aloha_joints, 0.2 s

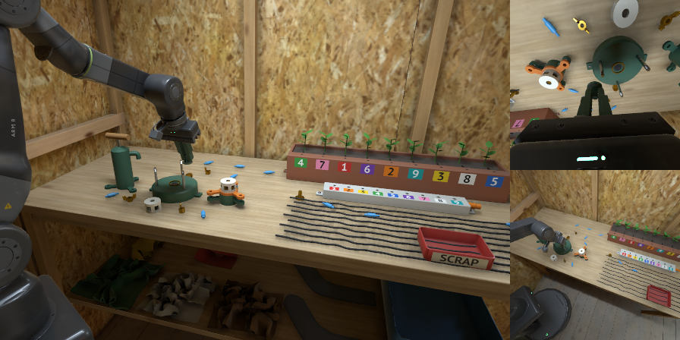R joints -16 25 88 5 46 -10, 583 94 1007, 34 16 -93, -40 92 1, 10. Torso joints 412. Base. Camera 32 -677 1341, 69 62 -38, 67 -74 0
[-0.276, 0.430, 1.536, 0.079, 0.795, -0.175, 0.10, 0.412, 0.000, 0.000, 0.000]

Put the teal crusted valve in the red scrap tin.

[-0.149, 0.424, 1.521, 0.105, 0.828, -0.263, 0.00, 0.412, 0.000, 0.000, 0.000]
